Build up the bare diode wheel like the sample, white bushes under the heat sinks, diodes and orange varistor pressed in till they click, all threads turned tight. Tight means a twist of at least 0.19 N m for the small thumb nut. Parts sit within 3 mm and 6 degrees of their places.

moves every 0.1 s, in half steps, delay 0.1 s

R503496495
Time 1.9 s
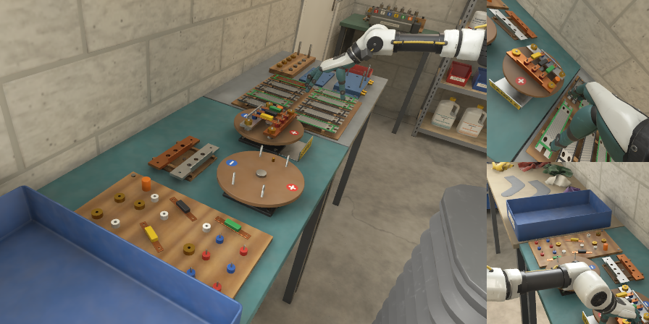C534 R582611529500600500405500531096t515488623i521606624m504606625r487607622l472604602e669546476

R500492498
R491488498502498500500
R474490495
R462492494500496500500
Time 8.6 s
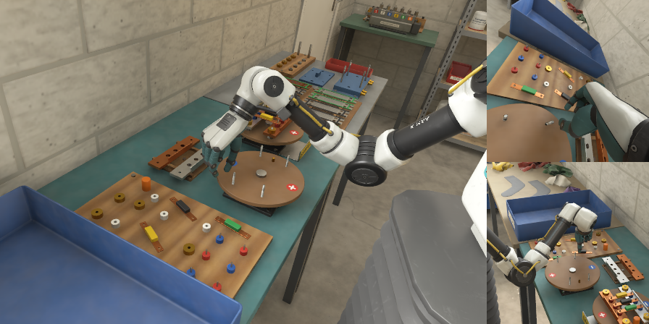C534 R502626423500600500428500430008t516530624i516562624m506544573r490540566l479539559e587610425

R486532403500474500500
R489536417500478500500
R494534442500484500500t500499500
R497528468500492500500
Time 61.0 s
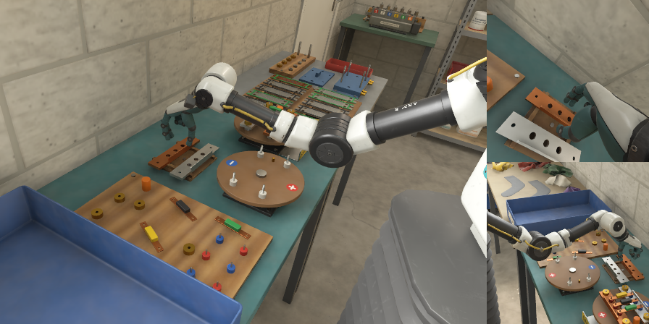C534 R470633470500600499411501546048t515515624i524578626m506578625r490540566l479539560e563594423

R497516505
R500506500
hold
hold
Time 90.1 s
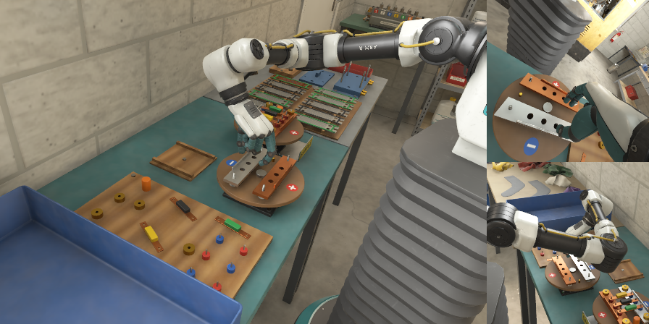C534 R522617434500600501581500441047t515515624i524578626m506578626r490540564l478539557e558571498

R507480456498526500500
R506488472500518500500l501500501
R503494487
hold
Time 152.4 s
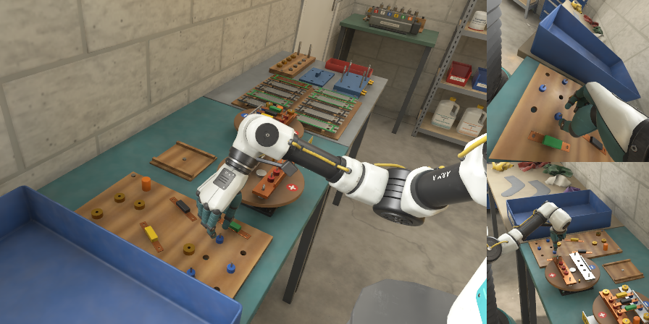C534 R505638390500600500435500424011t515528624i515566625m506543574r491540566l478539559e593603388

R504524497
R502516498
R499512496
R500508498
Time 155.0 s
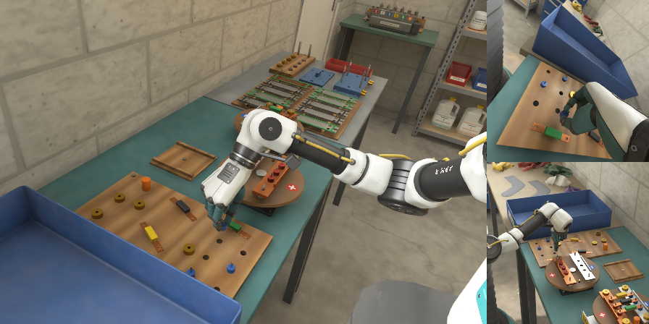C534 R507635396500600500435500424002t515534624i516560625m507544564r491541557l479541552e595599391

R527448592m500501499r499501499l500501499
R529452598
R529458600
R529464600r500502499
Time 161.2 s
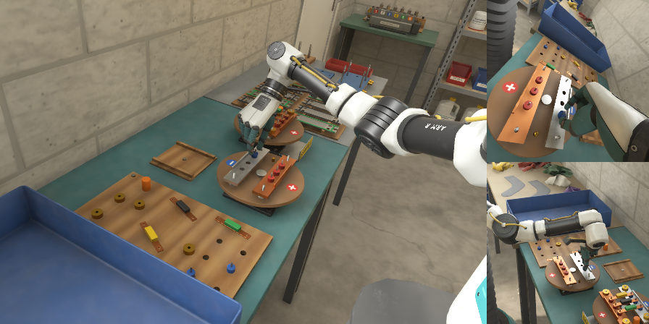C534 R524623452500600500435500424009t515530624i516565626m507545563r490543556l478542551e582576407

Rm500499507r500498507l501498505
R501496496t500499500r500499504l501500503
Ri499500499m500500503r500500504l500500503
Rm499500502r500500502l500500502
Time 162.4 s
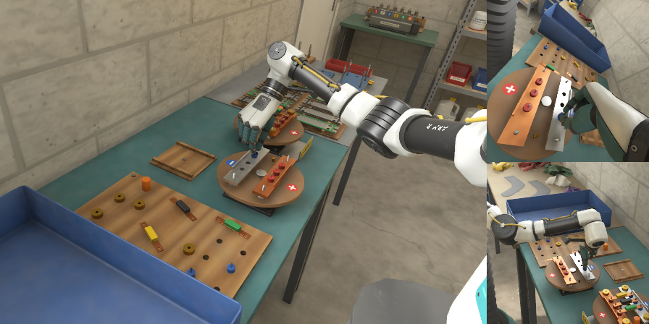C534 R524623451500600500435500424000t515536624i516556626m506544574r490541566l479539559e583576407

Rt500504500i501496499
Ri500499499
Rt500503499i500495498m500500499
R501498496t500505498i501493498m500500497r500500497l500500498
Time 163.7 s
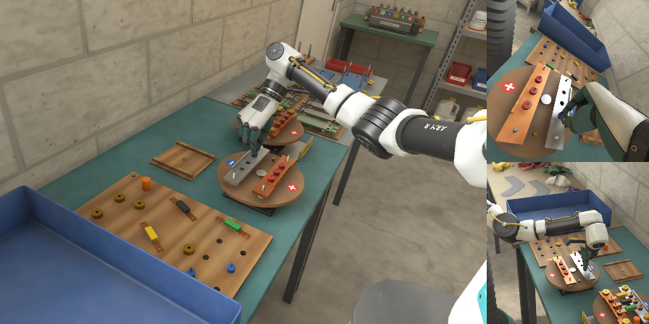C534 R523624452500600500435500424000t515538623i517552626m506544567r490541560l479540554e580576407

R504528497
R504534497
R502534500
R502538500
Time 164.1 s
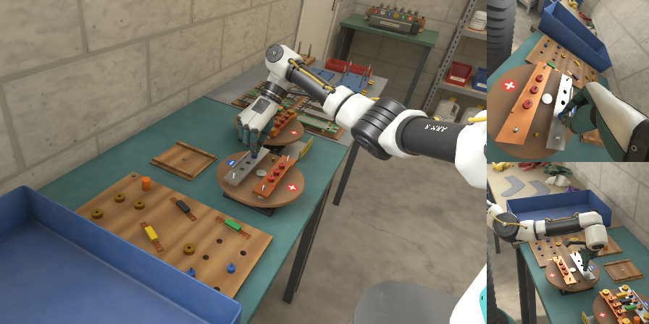C534 R523625452499600500435500424000t515537624i517551625m506544566r490541560l479540554e579577406

hold
R504534499
R504522499
R504510499
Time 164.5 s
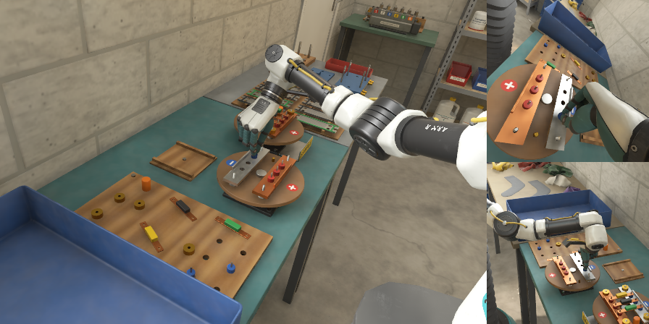C534 R523625452499600501435500424000t515537624i517551625m506544566r490541560l479540554e578576406

R502500500
R504492497
R503492495
hold
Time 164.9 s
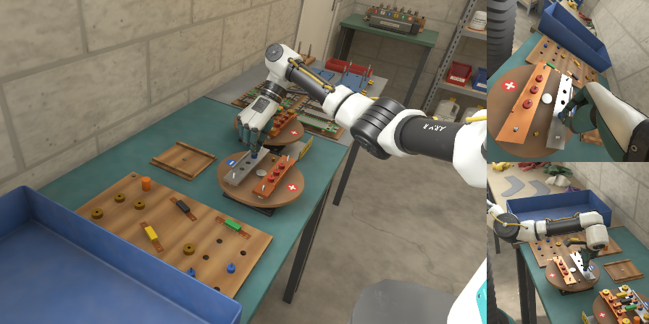C534 R524625452500600500435500424000t515538624i517553626m506544566r490541560l479540554e580576407

R501492496
hold
hold
Rt500503499i500495498
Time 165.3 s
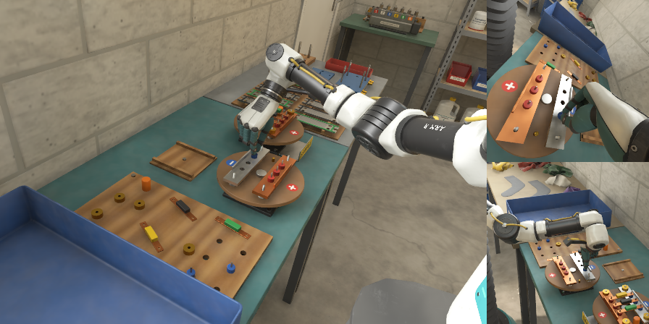C534 R524625452500600500435500424000t515538624i517553626m506544566r490541560l479540554e581576407

R502492498t500501500i500498500
R504490497t500499500i500501500
R503486495t500497500i500503500
R501480494t500495500i500504499
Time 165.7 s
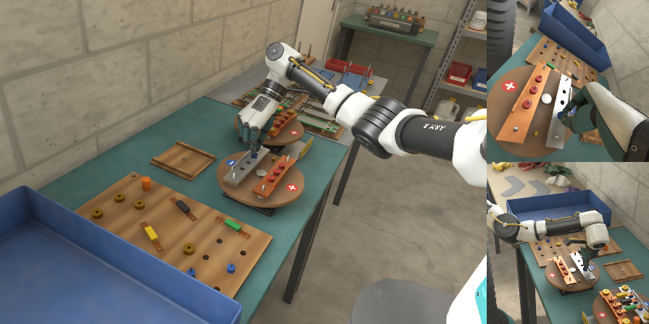C534 R524624452500600500435500424000t515537624i516554626m506544566r490541560l479540554e580576407

R498472488t500491500i499513499m500499503r500500502l500500502
R486470464500502500500t500494501i499511500m500498504r500499505l500498503
R476474433500504500500i499507500m500498504
R471486410500506500500t500499500m500500502r500499503l501499502
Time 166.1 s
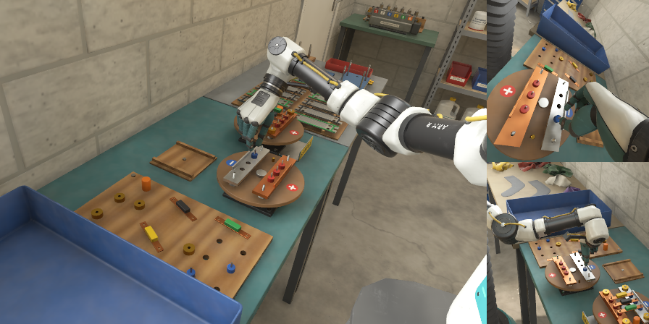C534 R522619449500600500435500424009t515529624i516565625m506543569r490541562l479540556e584575407

R471496400500506502500m500500502r500500502l501500502
R473506397498506502500m500500502
R477510397498506500500t500499500m500500502
R480514396l500501501
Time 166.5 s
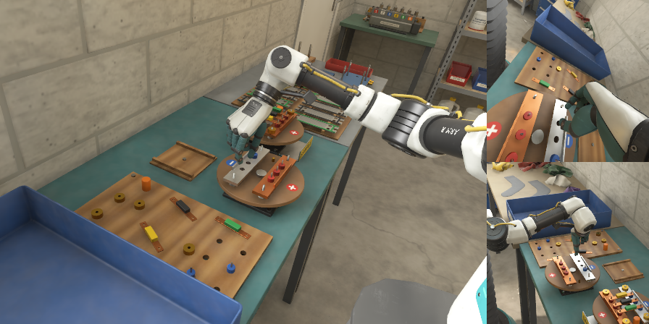C534 R516619430500600501432501427010t515528624i515566625m506542572r490540565l479538558e597575407

R484516395500504500500m500501501
R489518396500506502500m500501501
R491520398m500501501
R495522397498504500500m500501501
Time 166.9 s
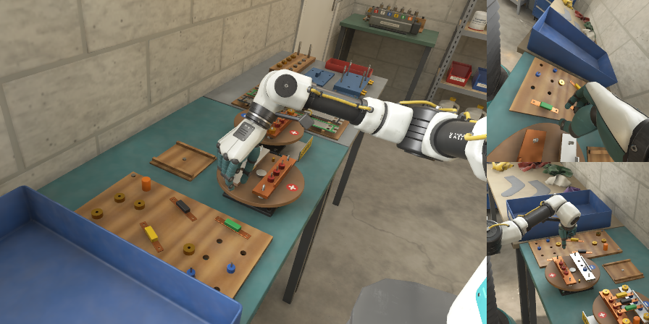C534 R512623409500600501429501429011t515528624i515566625m506542573r490540566l479539559e604576406

R495524397498504500500
R497526398500504500500
R500528400500504500500
R502532410
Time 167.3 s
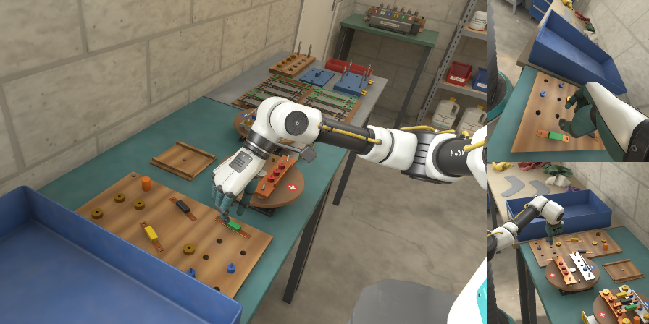C534 R511628388500600500427500431012t515528624i515566625m506543574r490540566l479539559e605589398

R500534422500502500500
R501532447500502500500
R500528469
R500518488
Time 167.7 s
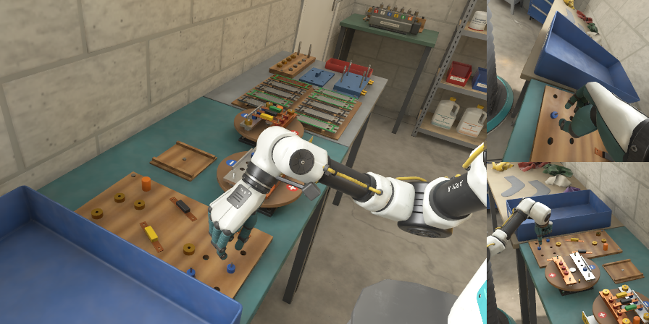C534 R512635372500600500426500433012t515528624i515566625m506543574r490540566l479539559e604607381

R499510496
R500504500
hold
hold
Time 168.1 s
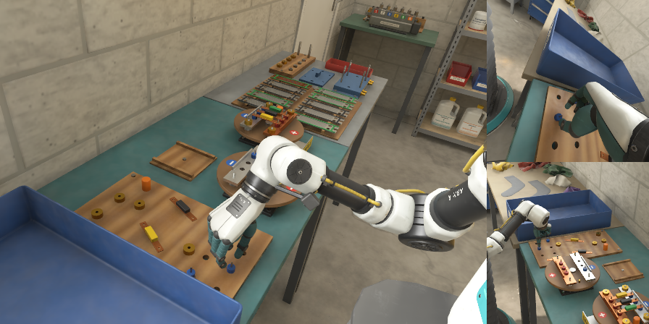C534 R512638371500600500426500433012t515528624i515566625m506543574r490540566l479539559e604609377

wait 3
R498498498
hold
R498498498
R498498498
hold
hold
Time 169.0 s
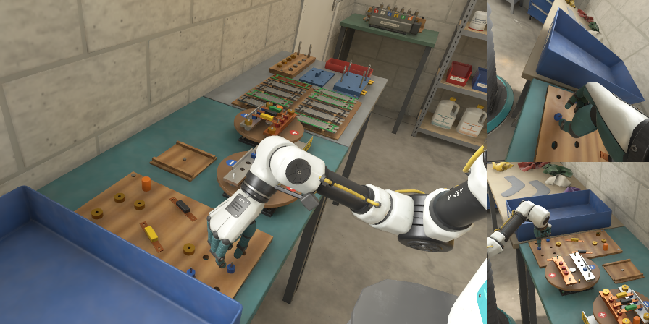C534 R511638371500600500426500433012t515528624i515566625m506543574r490540566l479539559e603610377

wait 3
R504510497
R508522498
R505526497
R502518498
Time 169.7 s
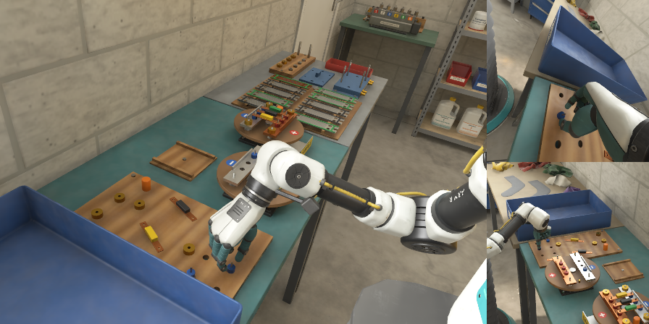C534 R513641371500600500426500433012t515528624i515566625m506543574r490540566l479539559e604610376

R500512498
R498506498
R498502498
hold
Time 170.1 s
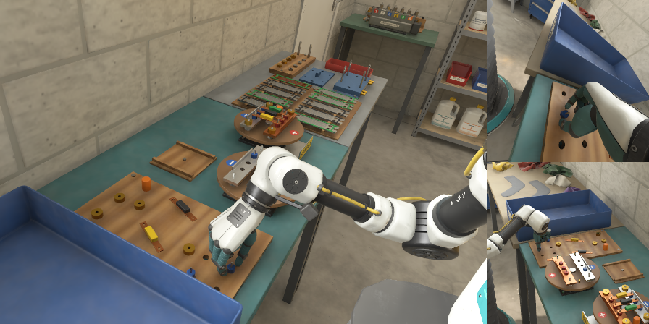C534 R512644371500600500426500433012t515528624i515566625m506543574r490540566l479539559e605611374

R500498498
hold
Rt500504500i500496500
hold
Rt500504500i500495500
Rt500504500i500495500
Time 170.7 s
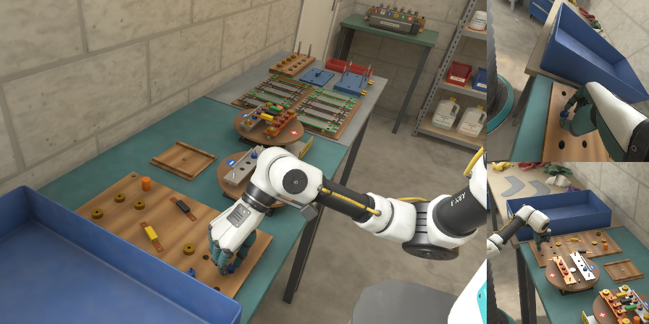C534 R512644371500600500426500433007t515531624i515563625m506543574r490540566l479539559e605611374

Ri500495500
Rt500499500
R500500498t501506498i501493498
Rt501514496i502487495m500500497r500500497l500500498
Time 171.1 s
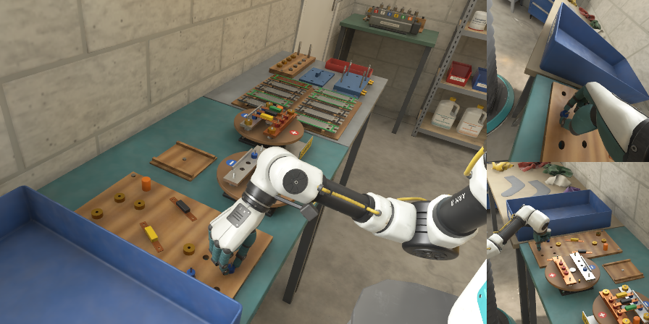C534 R512644371500600500426500433005t515531625i515560626m506543574r490540566l479539559e605611374

Rt502520493i503483493
Rm500500497r500500497l501500497
Ri503483494m500500497r500500497
Rt502515495i502485495m500500497l501501498
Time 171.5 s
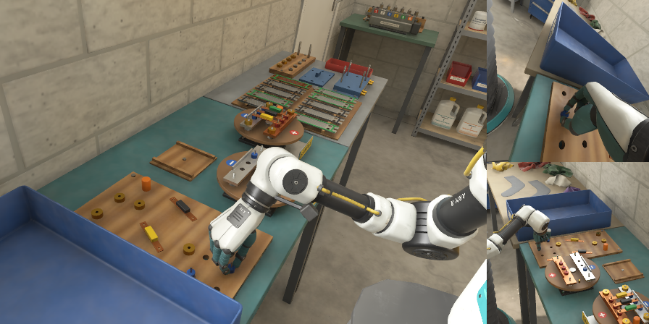C534 R512644371500600500426500433003t515534624i516559625m507544571r490540562l479539556e605611374

Rt502510497i502491497m500500497r500500497l500500498
R500496498t502512497i502488496m500500497l500500498
R499488496t502515496i503486495m500500497r500500497l500500498
R498474502t502513496i502488496m500500497l500501498
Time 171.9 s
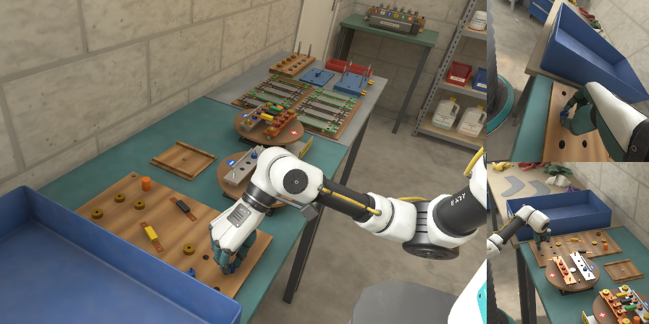C534 R513644371500600500426500433003t515533624i516560625m507544567r491540559l479540554e605611374

R500456529t501508498i501492498m500500497r499501498l500501498
R502446559m500501498
R505446583t501509497i501491497m500501498r500501499l500501499
R505454595r500502499
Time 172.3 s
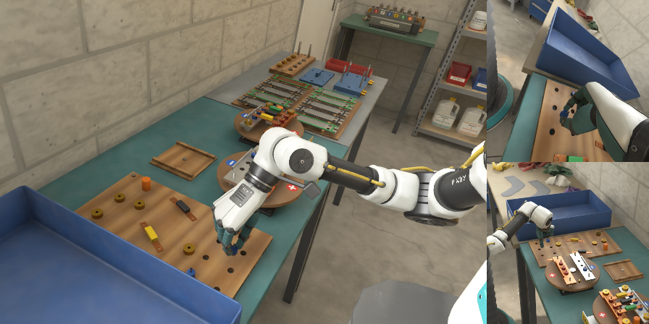C534 R513635379500600500426500433004t515533624i516560626m507544564r490541557l479541552e607602387

R506460597t501508498i501491497
R504464599
R506466599
R507466601
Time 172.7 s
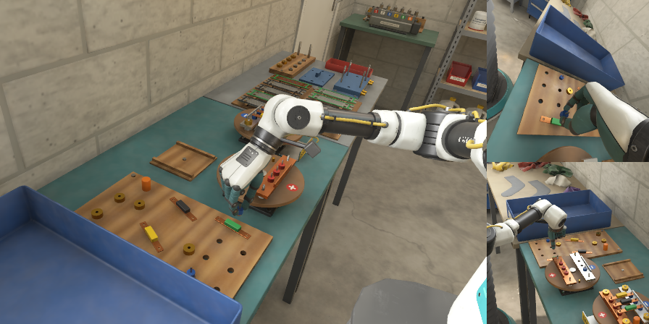C534 R515628401500600500426500433004t515533624i516560626m507545563r490543556l478542551e609576405

R509468602
R509470604
R511474602
R511476602t502510497
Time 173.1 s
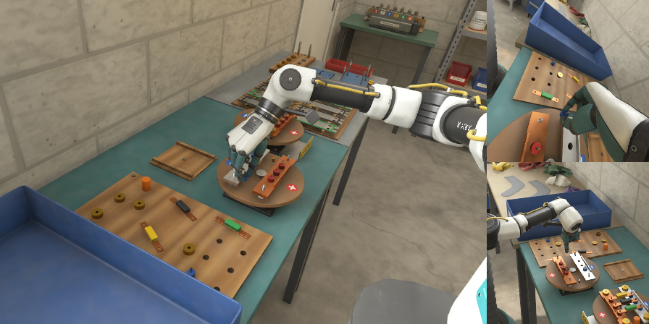C534 R517622423500600500426500433004t515533624i516560626m507545563r490543556l478542551e606568409

R511484594t502511496i501489496
R511496583t502513496i502487496
R509510555t501515495i502485495
R505518525t502516495i503484494
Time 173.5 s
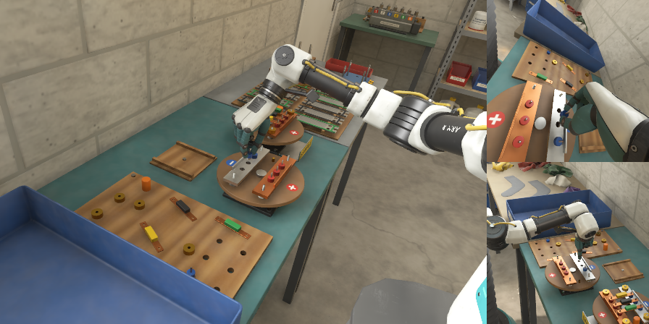C534 R519620442499600499426499433004t516533624i516560626m507545563r490543556l478542551e596574408

R502518508t501514496i502486495
R502510500t501509497i501491497r500501499
Rt501508498i501492498
hold
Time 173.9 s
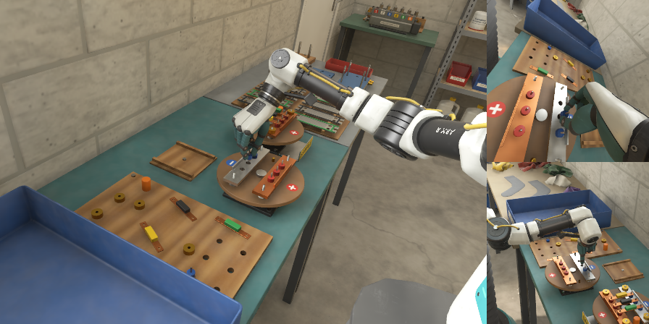C534 R520623444500600500426500433004t515533624i516560625m507545562r490543556l478542551e592577407

hold
hold
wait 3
R503496495
hold
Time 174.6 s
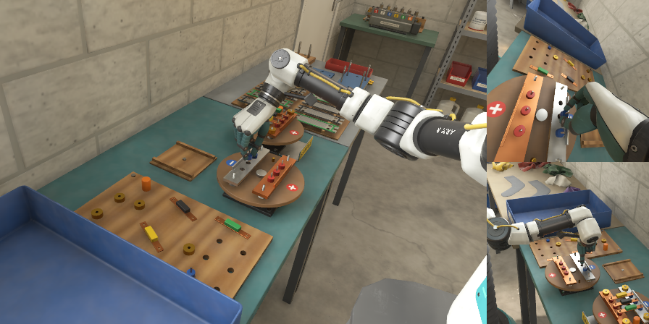C534 R520623444500600500426500433004t515533624i516560626m507545562r490543556l478542551e592577407

hold
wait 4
R500500498
R500504500
R500506500
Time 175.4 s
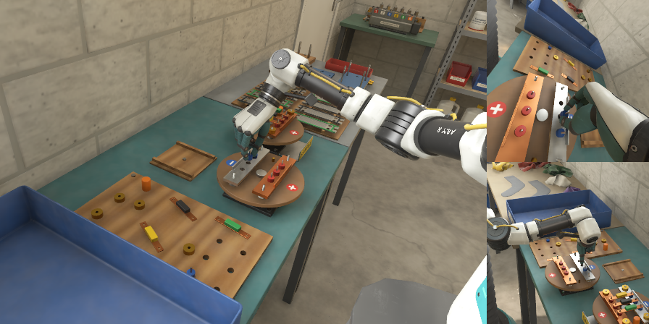C534 R520624444500600500426500433004t515533624i516560626m507545562r490543556l478542551e592576407

R502504498
R501502496
R502500498
R502500498
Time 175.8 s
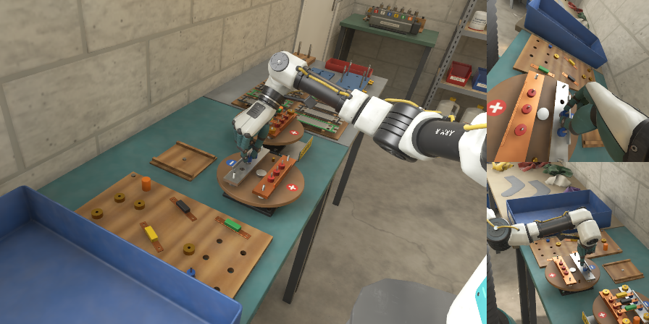C534 R520625444500600500426500433004t515533624i516560626m507545562r490543556l478542551e592577407

R502502498
hold
Rt501510497i501490496
Rt501512496i502488495
